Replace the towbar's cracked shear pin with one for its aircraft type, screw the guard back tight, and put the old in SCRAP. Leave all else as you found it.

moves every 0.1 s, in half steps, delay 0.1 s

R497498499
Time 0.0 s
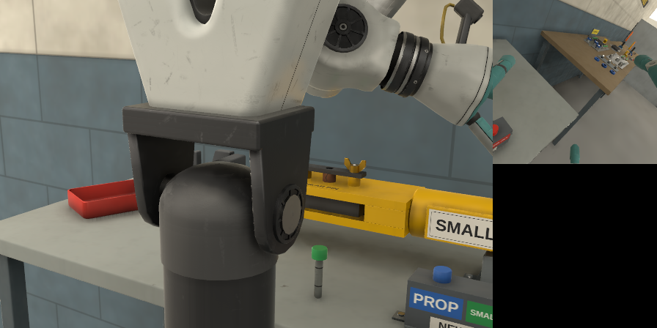C514 R597527395595529493493500400175t500404700i583548700m417548700e582447438

B500503500
B498511500
B497522500
B495533499
B494542499
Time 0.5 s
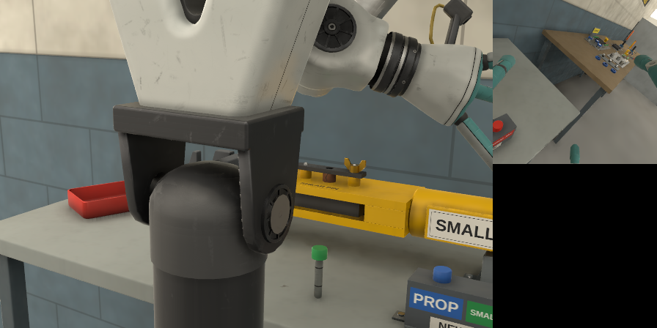C514 R593528396595530494493500400175t500404700i583548700m417548700e578447440

B492550499
B492556500
B491560500
B491563499
B490564499
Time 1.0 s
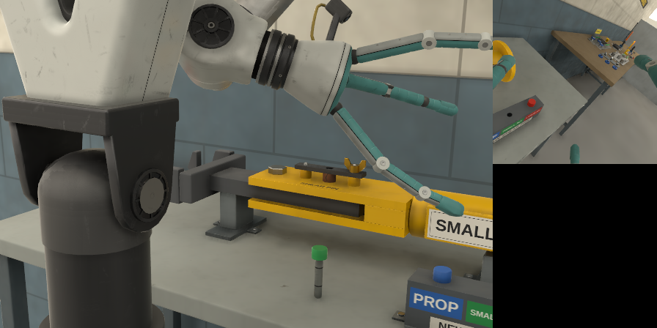C514 R563527409595529493493500400175t500404700i583548700m417548700e551447451

B490563499
B491561499
B492557499
B492551499
B493544500
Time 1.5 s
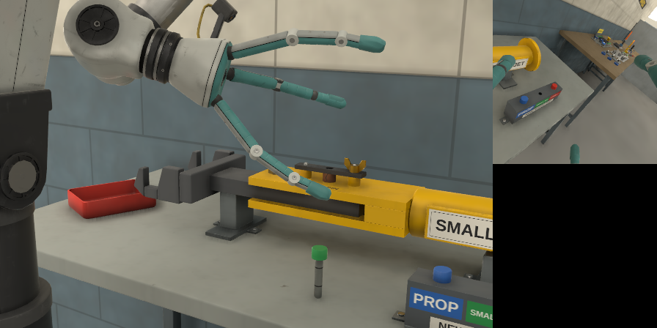C514 R532527422595529493492500400175t500404700i583548700m417548700e520447464

B495536500
B496526500
B498515500
hold
hold
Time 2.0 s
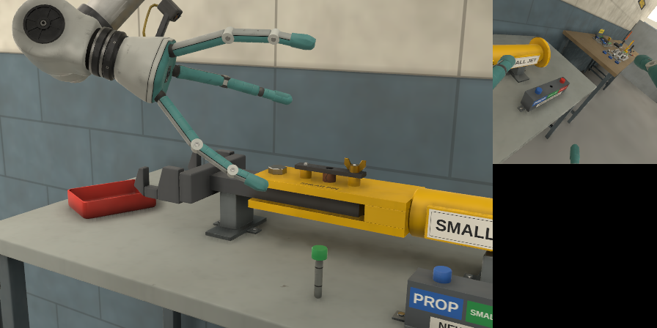C514 R517527428596529493492500400175t500404700i583548700m417548700e504447471

hold
hold
hold
hold
hold
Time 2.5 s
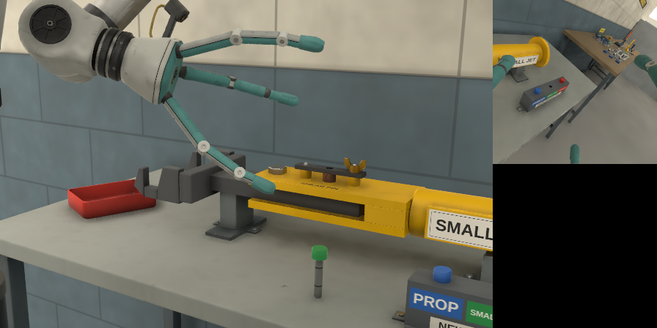C514 R519527427595529493492500400175t500404700i583548700m417548700e504447471

hold
hold
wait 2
Rt500512505i493497503m506496503
Rt500562515i469485512m529483512
Rt500606509i437469514m560465514
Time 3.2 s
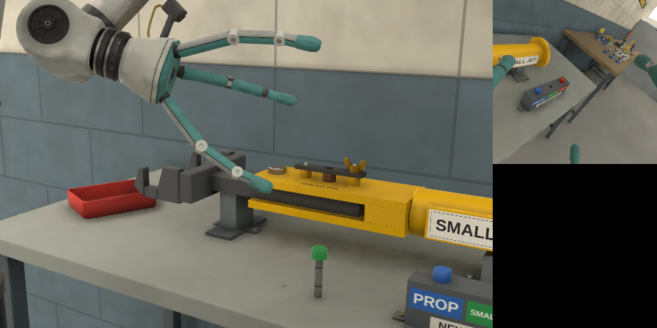C514 R519527428595529493492500400175t500406701i582548700m418547700e504447471

Rt500634482i425463508m572457509
Rt500615457i450476503m548471503
Rt500565465
Rt500523483i495498500m508496499
Rt500497503i500500499m502499498
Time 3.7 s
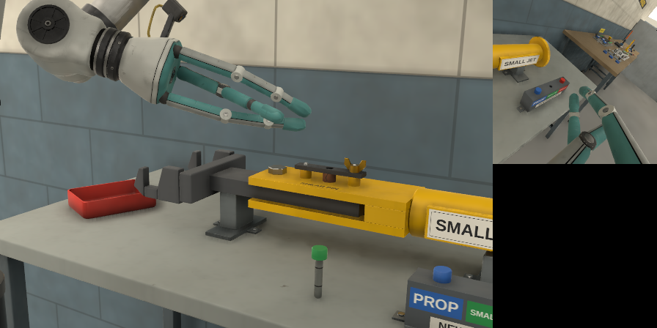C514 R519527428595529493492500400051t500574677i505510714m491503714e504447471

Rt500476515i499496486m503499487
Rt500447525i504496461m500501463
Rt500439518i505496440m492506443
Rt500450509i511501447m490509453
Ri508504469
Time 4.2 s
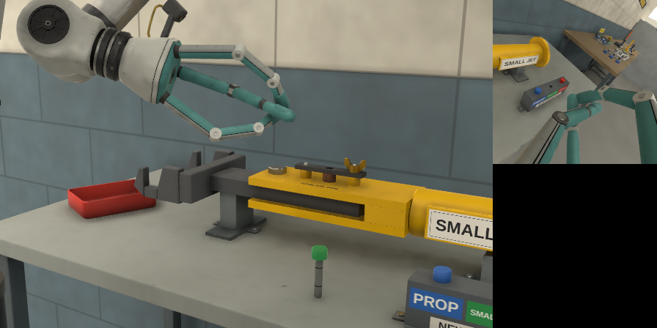C514 R519527428595529493492500400014t500530698i506504678m497498676e504447471

Rt500486502i503503489m496506493
Rt500496500i502502498m497503494
Rm498501494
R500498509503500503500e498474496
R506498524510498507500e492446492
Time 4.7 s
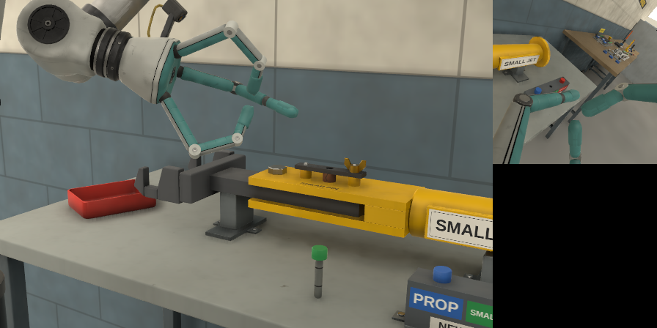C514 R519527428595529493492500400009t500501700i513508646m487508647e504447471

R516500545518498516500e508412474
R523502566526498524500
R530502581531498530500
R535502587534498533500
R535500589534496533500e599418397
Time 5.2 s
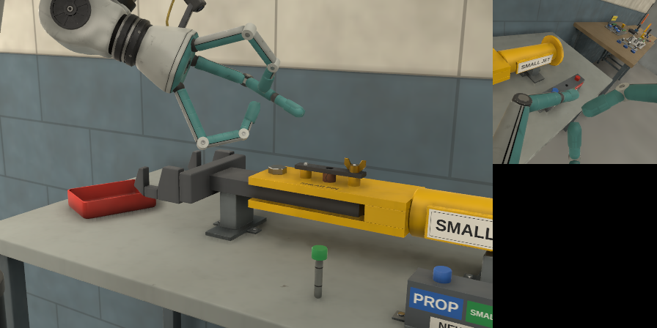C514 R522529438591541498492512401008t500500700i513508646m486508646e508432465

R534500592534496533500e602432389
R534500592534498533500e602448385
R534502592535498535500e613476375
R534502592533500535500e625510363
R538504590533500535500e631540356
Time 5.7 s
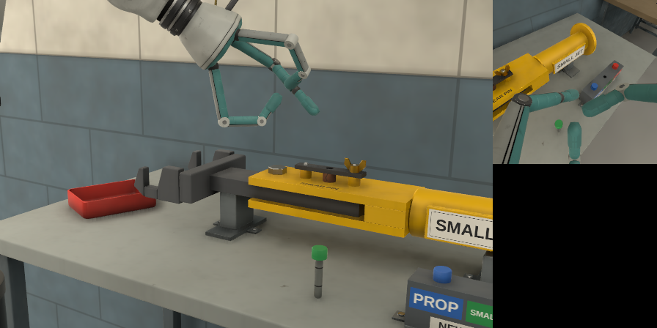C514 R529531457579561511487533406008t500500700i513508646m486508646e528418443

R538504590533502535500e624562355
R540504590533502535500e604570364
R539504588533502535500
R540506590532502536500
R539510588532502536500
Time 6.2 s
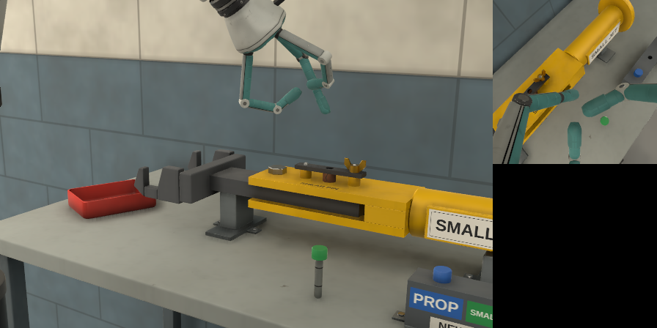C514 R536534477561575525475548416008t500500700i513508646m486508646e551429417

R540512590532502536500
R539514588530504537500e530544434
R537516582527504536500e523542448
R531514569522502530500
R523510551517502523500
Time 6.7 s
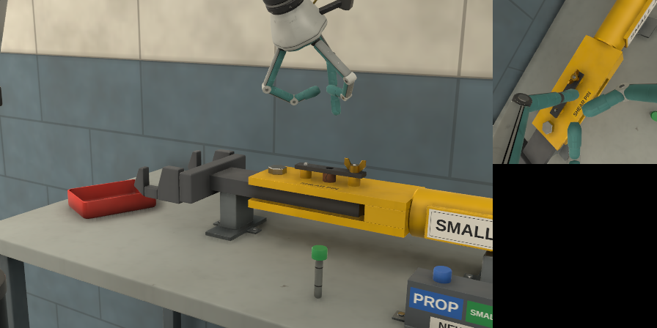C514 R543538497541582539459555428008t500500700i513508646m486508646e558438403

R512504532513500514500
hold
hold
hold
hold
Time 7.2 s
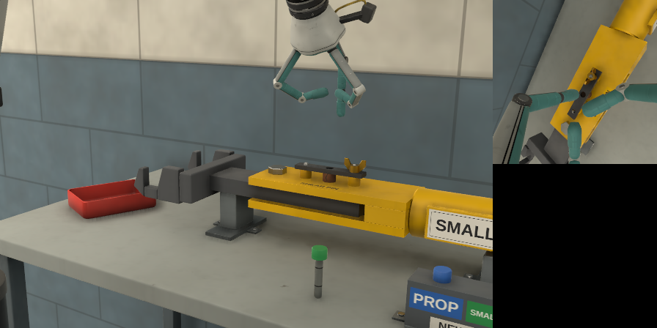C514 R546539504532583546452556432008t500500700i513508646m486508646e560442399

hold
hold
R495496498
R493494499
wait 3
R506514508
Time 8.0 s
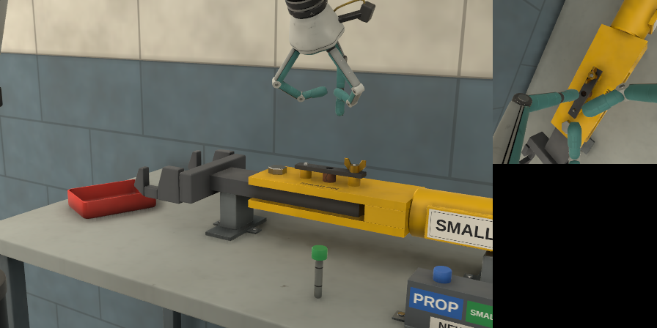C514 R545539504532583546452556432008t500500700i513508646m486508646e560441399

R517536519
R534564533497498499500e500530530
R542584540e499542542
R535586535e499542538
R521578522e500540529
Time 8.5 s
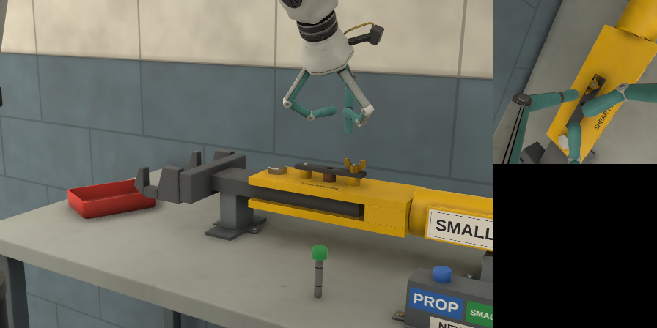C514 R551550509532583545453555431008t500500700i513508646m486508646e560445404

R509560509e500534520
R501546502e500524511
R498532501
R497524499
hold
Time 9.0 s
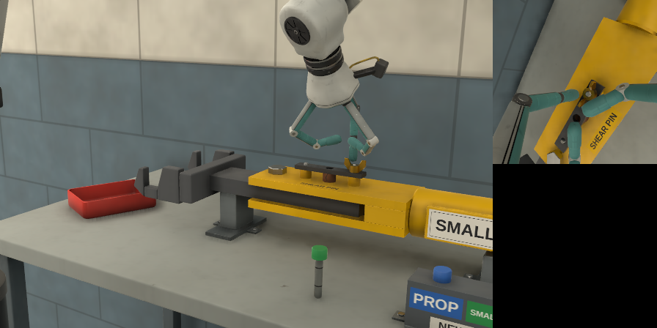C514 R553561511532583545453556431008t500500700i513508646m486508646e559452410

hold
hold
hold
R490498498
R483498497
R478498495
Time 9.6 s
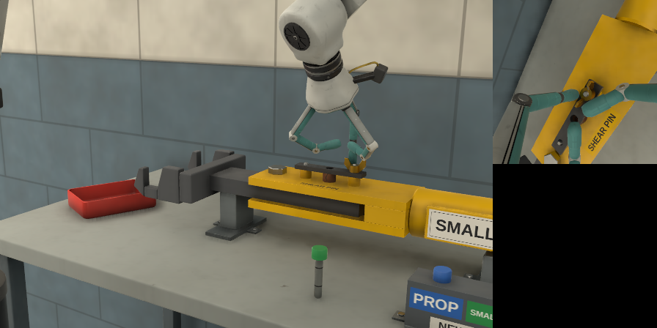C514 R553563511532583545453556431008t500500700i513508646m486508646e559453410

R479496492
R479496487
R481496482
R484496474t500503499
R489496470
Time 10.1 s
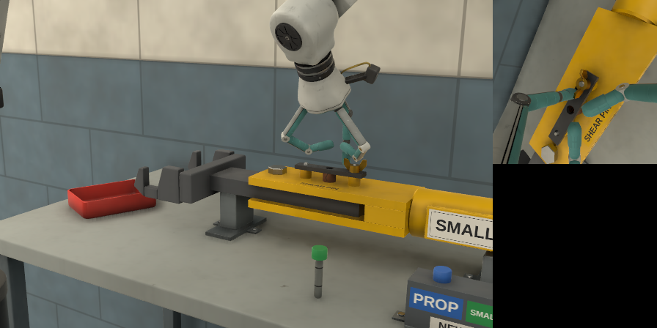C514 R549563509532583545453556431010t500497701i513508646m486508646e559453410

R500498465t500504498
R512498464t500505498
R526498469500500500500t500505498e514518443
R537496479t500504498
R540498497
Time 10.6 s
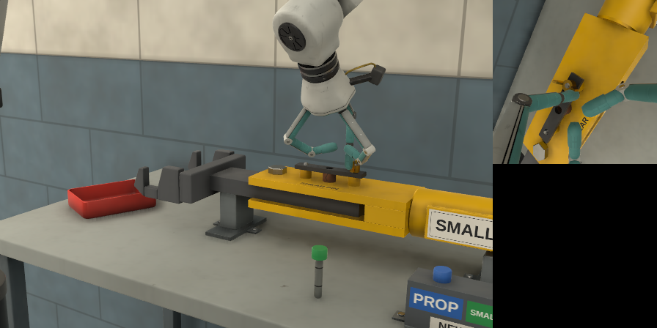C514 R551563503532583546453556431009t500501699i513508646m486508646e561454403

R539498513
R528498529t500499501
R516496537t500498502
R498496540t500496502
R483496540t500493503
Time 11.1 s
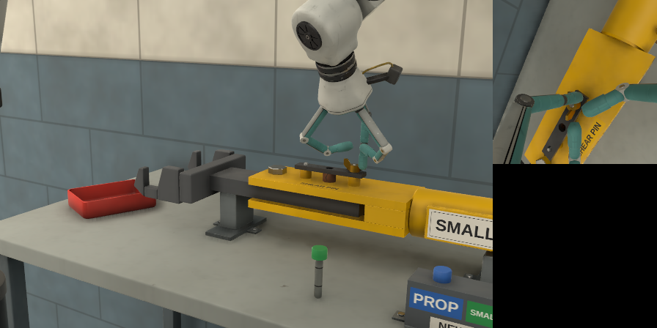C514 R557563506532583545453555431013t500506697i513508646m486508646e562455402

R469496534t500492503
R455496522t500494502e492498532
R451496502t500496502
R452496486
R463496471t500501500
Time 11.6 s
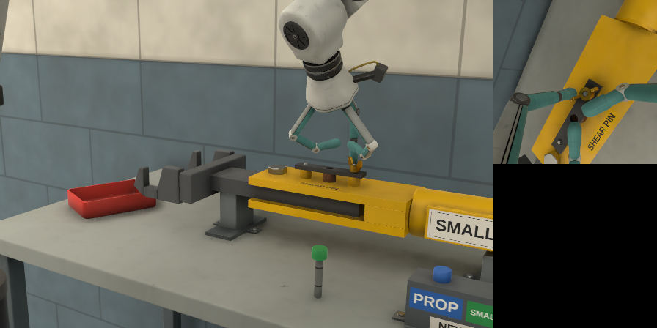C514 R552563511532583545453556431011t500496702i513508646m486508646e560455408

R477496462t500503499
R495496459t500504498
R511496460t500506498
R526498469t500507497
R537498479t500507497
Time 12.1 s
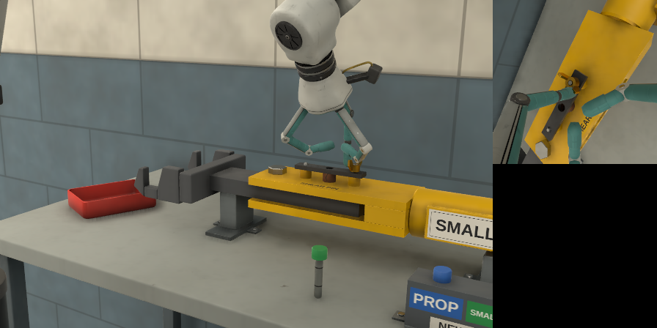C514 R550562504532583546453556431011t500496701i513508646m486508646e561456404

R540498497t500505497e503494481
R541498513
R530496528t500499500
R517496538
R498496540
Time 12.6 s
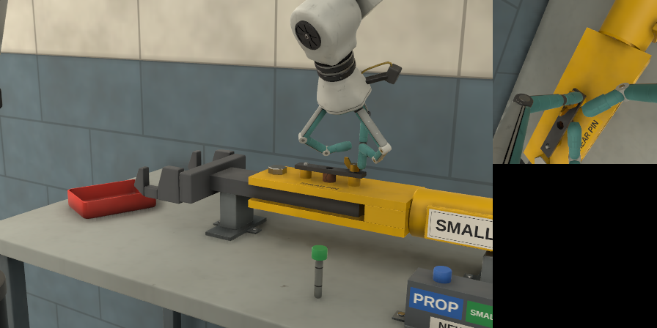C514 R557562505532583546453555431013t500506696i513508646m486508646e562455401

R482496539t500495502
R466496533t500494503
R454496520t500495503
R449496503t500496503
R452496486e500496500
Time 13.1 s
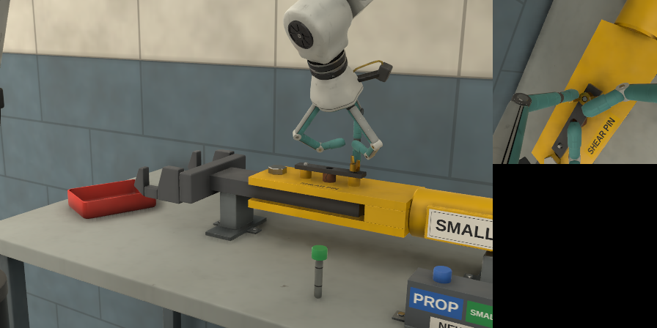C514 R554562511532583545453556431009t500499700i513508646m486508646e560455407

R463496471
R478496461t500502499
R496496458
R513496459t500504498
R526496469t500506498
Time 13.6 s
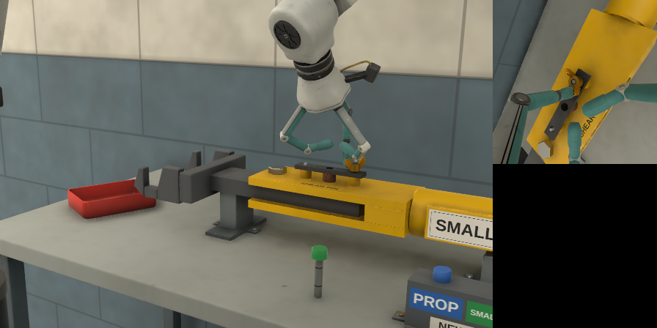C514 R549562505532583546453556431012t500495702i513508646m486508646e561455405

R538498481t500507497
R540498497
R541498513t500503498e500494496
R528496529t500499500
R515496539
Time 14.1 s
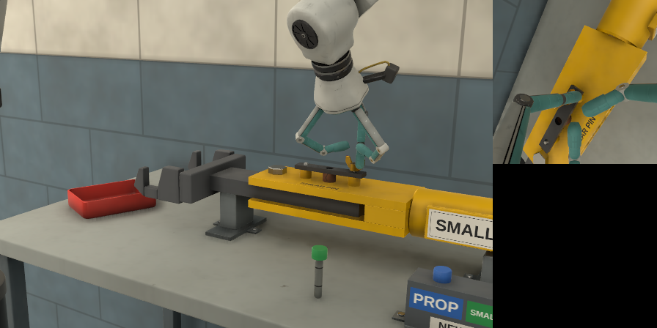C514 R556562504532583546453556431012t500505698i513508646m486508646e562455400

R496496541t500495502
R483496540
R466496533t500493503
R454496520t500495502
R451496502t500496502
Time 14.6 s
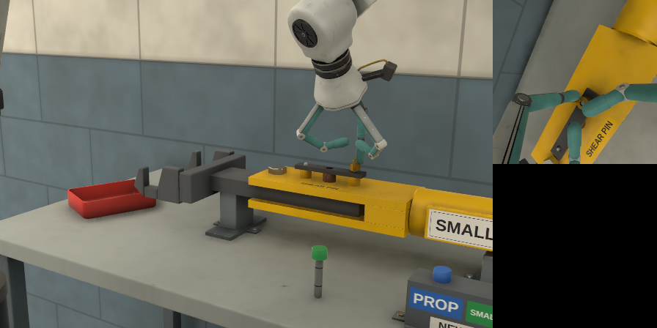C514 R555562510532583545453555431008t500500699i513508646m486508646e560455406

R454496485
R465496470t500501500e505500482
R478496460t500503499e507496471
R496496458t500505498e509496461
R513498459t500506498e510502454
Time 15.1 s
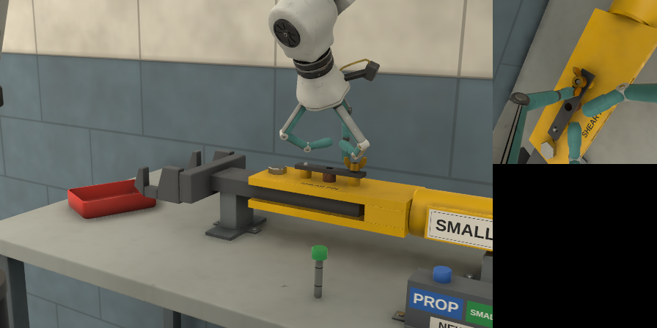C514 R549562507532583546453556431012t500495702i513508646m486508646e560455407

R526498471t500507497e509500457
R538498481t500506498e507500462
R541498499t500504498e504500479
R540498515e501502497
R529496531t500499500e499500512
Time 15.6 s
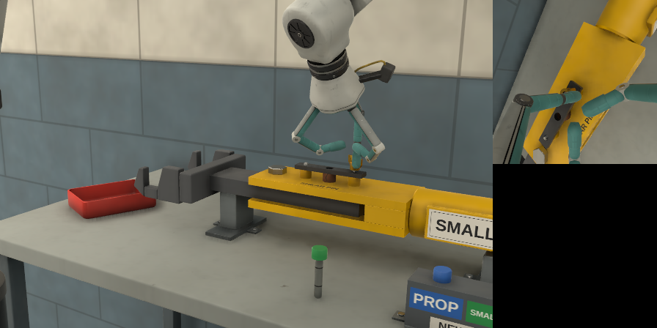C514 R555562503532583546453556431011t500504698i513508646m486508646e562454400

R515496539t500497502e494500531
R496496541t500495502
R480496539t500493503
R466496531t500493503
R455496518t500494503
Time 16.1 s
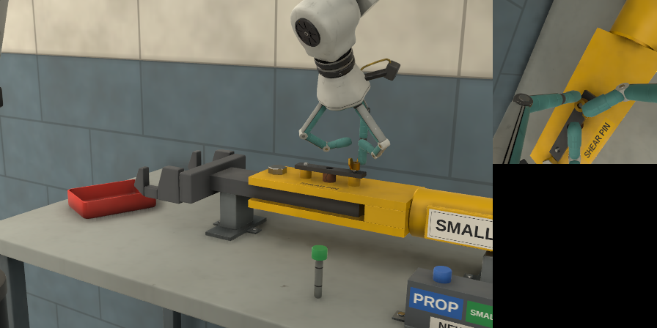C514 R557561509532583545453555431010t500502699i513508646m486508646e561454405

R452496500
R453496484t500499500
R465496470
R478496461t500503498
R500496461t500503499e509496461
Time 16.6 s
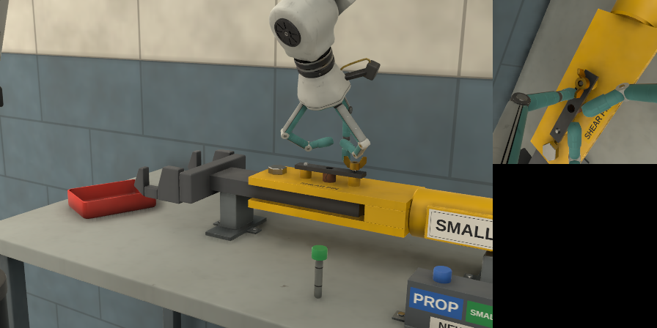C514 R549561508532583546453556431010t500497701i513508646m486508646e560455408

R513498466e508496464
R507498482
R496496495
R488482503
R492460506
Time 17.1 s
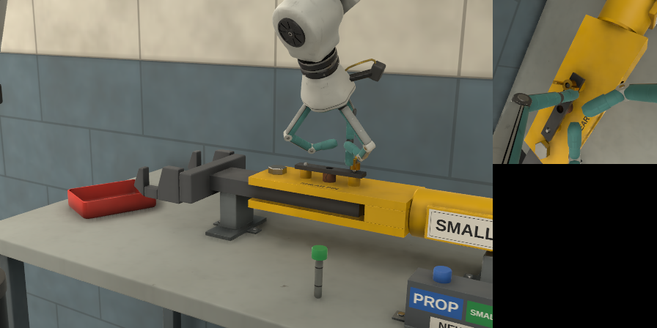C514 R550561503532583546453556431009t500500700i513508646m486508646e561454403

R503434521
R513420534e495464498
R512436532
R507462521
hold
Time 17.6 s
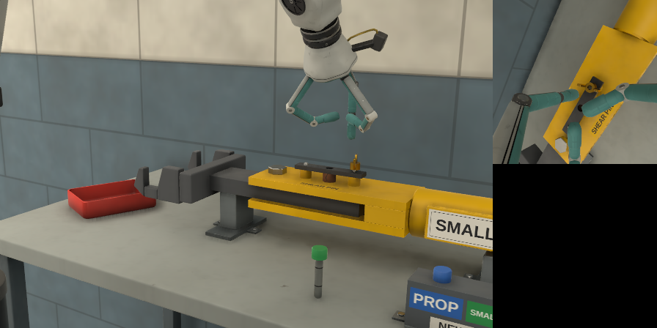C514 R551549508532583546453556431009t500500700i513508646m486508646e561449403

hold
hold
hold
R496498500t500496501i502501505m499501505
Rt500472507i513507528m487508528
Rt500438507i539522549m461523549
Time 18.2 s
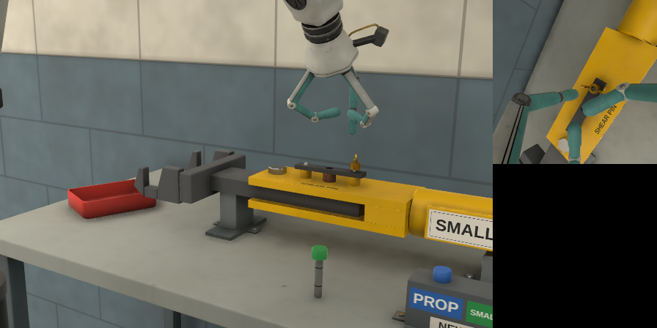C514 R552548509532583546453556431012t500497701i515509650m485508649e560448403

Rt500427502i556532545m444532545
Rt500435493i548527524m453527524
Rt500464492
Ri513508499m487508499
hold
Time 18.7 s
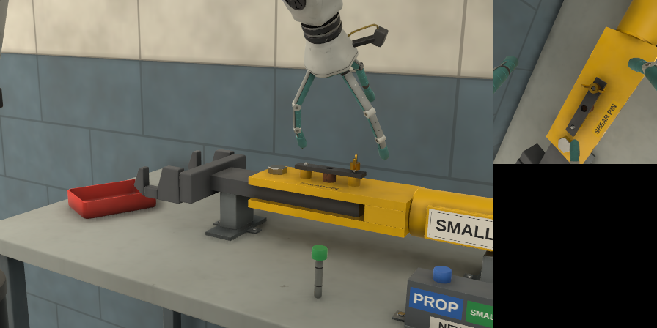C514 R552548509532583546453556431169t500405700i577544701m423544701e560448403

Ri505503499
R497498499498500501500t500505500i495497500m506496500
R500500500494502505500t500511500i490494500m511494500
R502504499490504511500t500511500i490494500m510494500
R504508500483506516500t500511500i491495500m510494500
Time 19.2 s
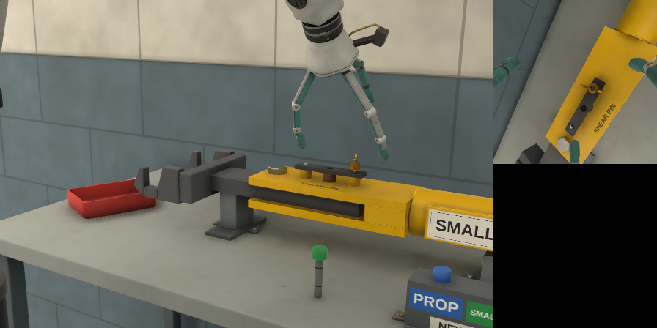C514 R552549509531584544452554431160t500413700i575543700m426543700e560448403

R505510502478508521500t500511500i491494500m510494500
R504510505477508521500t500511500i491494500m510494500
R504510505477508521500t500510500i491495500m510494500
R506510504475510522500t500510500i491495500m510494500
R505510502475510522500t500511500i490495500m510494500
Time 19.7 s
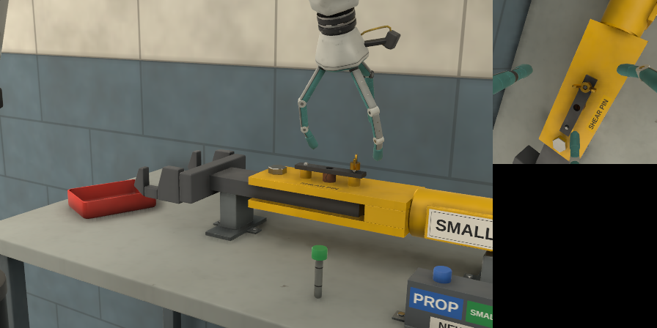C514 R553552508520594528442535427126t500430700i561535700m442534700e559449408

R505510502475510522500t500510500i491495500m510494500
R505512502474510520500t500511500i490494500m510494500
R503512503474510520500t500511500i490494500m510494500
R504512505477508517500t500511500i490494500m510494500
R503514503481508515500t500511500i490494500m510494500
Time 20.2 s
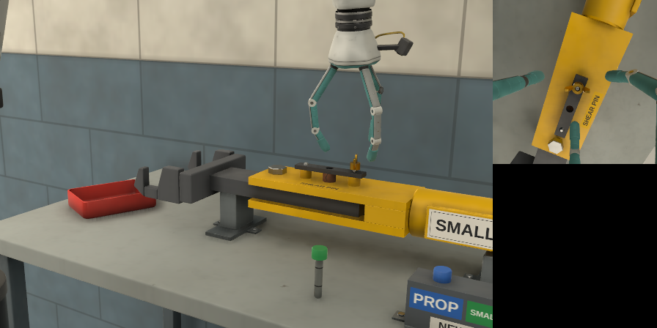C514 R554555508507599509433511427090t500448700i545526700m457524700e557453416

R503516501485506511500t500512500i490494500m511494500
R500518500490504507500t500512500i490494500m511494500
R497520499t500512500i489494500m511494500
R497520499t500513500i489494500m511494500
R497518499t500513500i489494500m505497500
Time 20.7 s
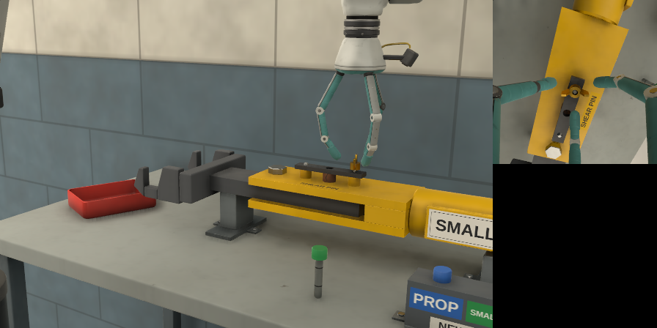C514 R554560508500600500430500429053t500466700i530517700m474515700e555458422

R497514499500500500500t500506500i495497500m505497500
R497510499m501499500
Rt500506498i494496498m508496498
Rt500502500i498499500m501500500
Rt500501500
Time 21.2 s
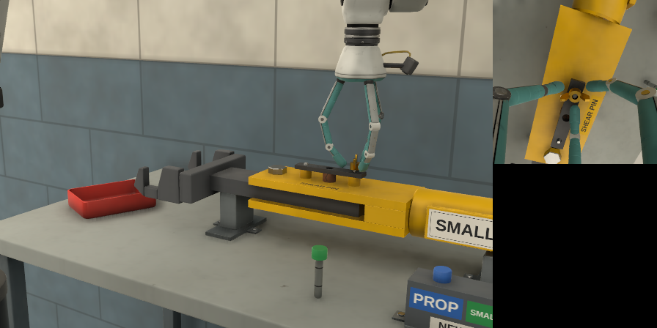C514 R554562508500600500430500429030t500479699i520511699m482510699e555459423

Rt500503501i498499501m502499501
Rt500505500i496497500
Rt500506500i495497500m504497500
Rt500506500i495497500m504497500
Rt500506500i495498500m504497500
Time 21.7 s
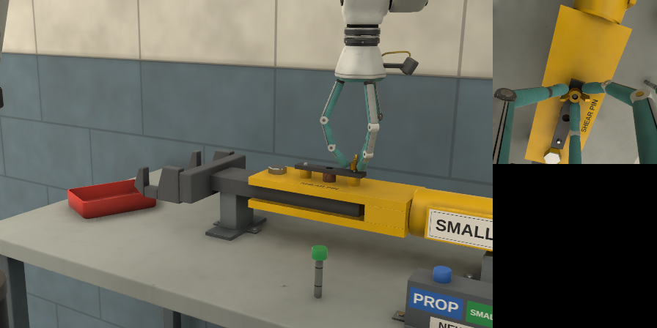C514 R554562508500600500430500429022t500484700i515509700m485509699e555459423

Rt500506500i495497500m504498500
Rt500501500i495497500m501500500
Rt500502499i499499499m502499499
Rt500506497i494496497m507495497
Rt500511496i489494495m513492495
Rt500509497i490494496m511493496
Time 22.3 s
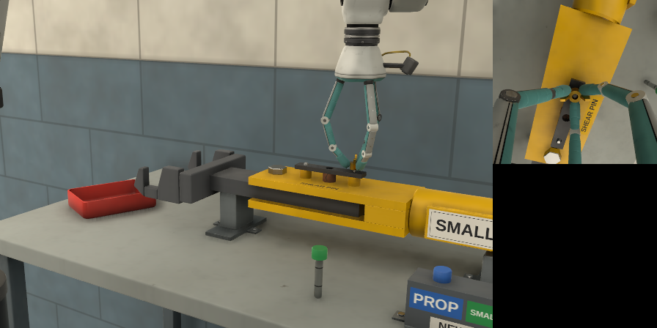C514 R554562508500600500430500429015t500488700i512507700m487508700e555459423

Ri490494496m511493496
Ri489494496m511494496
Rt500509497m512494496
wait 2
R497492497t500510497i488493495m513493495
R497484497
